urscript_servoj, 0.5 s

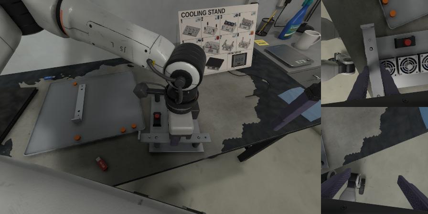R joints -26 132 28 116 -57 71 -140, 392 -295 168, 0 0 -100, 0 -100 0, 128. L joints 106 18 -105 115 -80 74 19, 339 26 74, 0 0 -100, 97 25 0, 29. Torso joints 205. Base. Head 15 52. Camera 143 19 468, 60 16 -78, 25 -97 0
servoj([-0.4576, 2.3027, 0.4893, 2.0162, -1.0029, 1.2373, -2.4483]) # right
rq_move(0) # right
servoj([1.8541, 0.3101, -1.8357, 2.0121, -1.3938, 1.2970, 0.3280]) # left
rq_move(197) # left
set_torso([0.205])
set_base([0.000, 0.000, 0.0000])
set_head([0.2534, 0.9009])

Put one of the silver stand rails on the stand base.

servoj([1.8517, 0.3118, -1.8394, 2.0155, -1.3992, 1.2942, 0.3302]) # left
rq_move(167) # left
set_base([0.000, 0.000, 0.0001])
set_head([0.2520, 0.9002])
